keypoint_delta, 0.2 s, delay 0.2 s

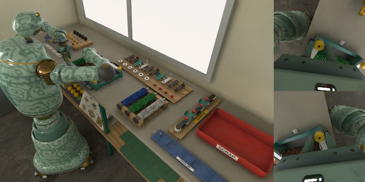R -310 808 1049, 0 100 0, -81 0 -59, 39. L -581 806 1343, 0 100 0, 55 1 84, 39. Base. Camera 888, -1 66 75, 100 2 0

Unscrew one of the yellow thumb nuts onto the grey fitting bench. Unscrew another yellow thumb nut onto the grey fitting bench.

R500500501508500444491500552 L500500500526499452473499547 B500500500
